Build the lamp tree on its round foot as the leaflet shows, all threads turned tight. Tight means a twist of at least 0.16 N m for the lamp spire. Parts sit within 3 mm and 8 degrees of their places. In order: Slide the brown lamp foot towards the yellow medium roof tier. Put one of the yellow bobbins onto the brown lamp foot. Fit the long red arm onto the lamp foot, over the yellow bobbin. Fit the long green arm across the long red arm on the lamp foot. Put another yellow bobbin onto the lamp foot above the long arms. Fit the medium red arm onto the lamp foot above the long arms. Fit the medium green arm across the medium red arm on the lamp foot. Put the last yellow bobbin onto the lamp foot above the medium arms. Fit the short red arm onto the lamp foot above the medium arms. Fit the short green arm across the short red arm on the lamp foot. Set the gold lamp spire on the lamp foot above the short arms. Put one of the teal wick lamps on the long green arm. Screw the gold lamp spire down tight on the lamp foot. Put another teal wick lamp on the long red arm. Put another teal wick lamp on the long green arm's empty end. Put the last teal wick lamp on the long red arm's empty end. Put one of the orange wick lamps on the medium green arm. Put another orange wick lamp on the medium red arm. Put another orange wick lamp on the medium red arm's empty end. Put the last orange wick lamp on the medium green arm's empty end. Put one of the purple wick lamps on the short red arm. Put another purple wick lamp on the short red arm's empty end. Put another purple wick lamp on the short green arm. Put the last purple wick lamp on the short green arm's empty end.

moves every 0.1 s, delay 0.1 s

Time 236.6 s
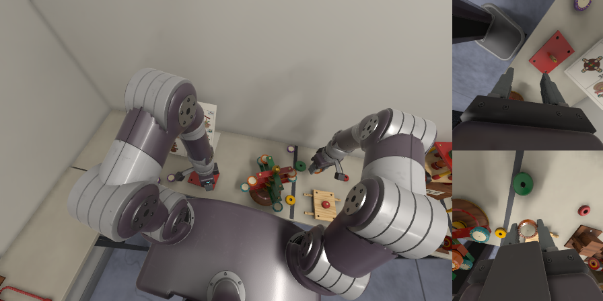C559 R595689334500600501597499525039e576573299 L476682318501600500478500597056e470556304

R499499499500500500500 L445513515500499500500
L446512518
L447512522
L448513525
L450513528
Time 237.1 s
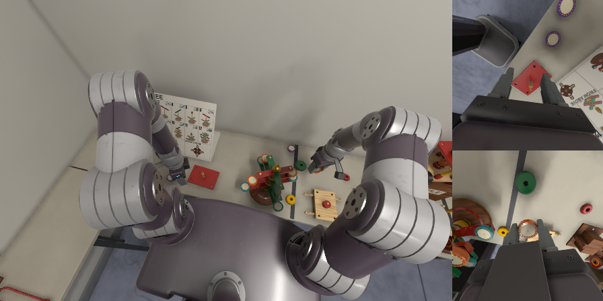C559 R593686333500600500597500524039e575571298 L448687326502600500477501597056e451561310

L452513530
L454513531
L454512532
L454512532
L455512531
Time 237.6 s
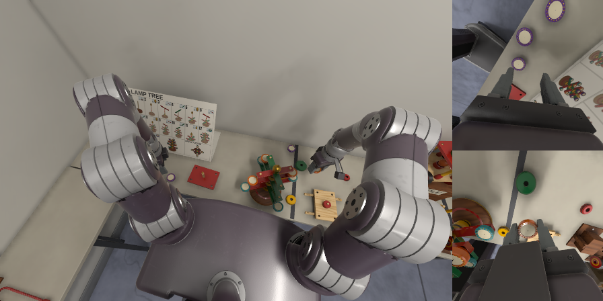C559 R593686333500600500597500524039e576571297 L424694341502600499477501597056e435571318

L461510527
L470507520
L483504511
hold
hold
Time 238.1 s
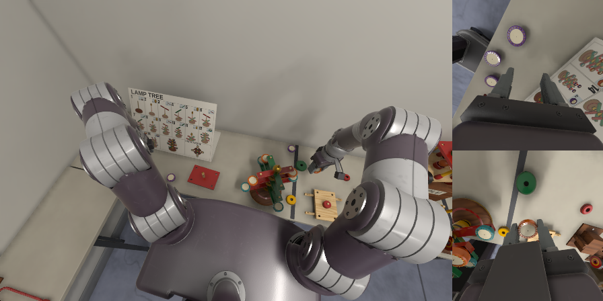C559 R594686333500600500597500524039e576571297 L407698352501600499477501597056e426580323

L501498499500499501500
hold
hold
hold
hold
L501499499
